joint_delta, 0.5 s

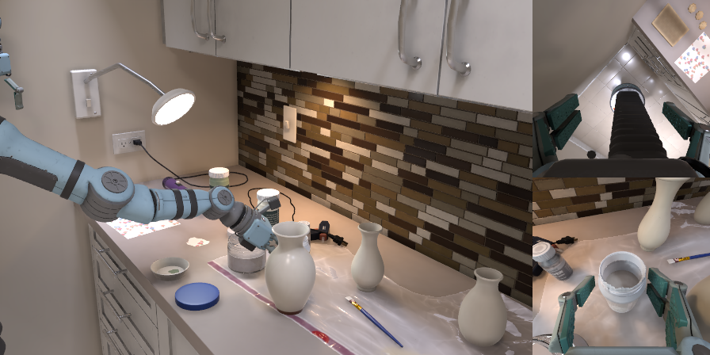R joints 23 53 38 12 -36 -132, 370 -778 57, 32 -72 -62, -92 -40 0, 82. L joints 100 -14 15 2 -114 15, 538 85 331, 0 0 -100, 0 -100 0, 120. Torso joints 456. Camera -746 -947 617, 93 20 -31, 21 -98 0

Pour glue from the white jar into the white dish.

R497501504502498501472 L494500513499492500500
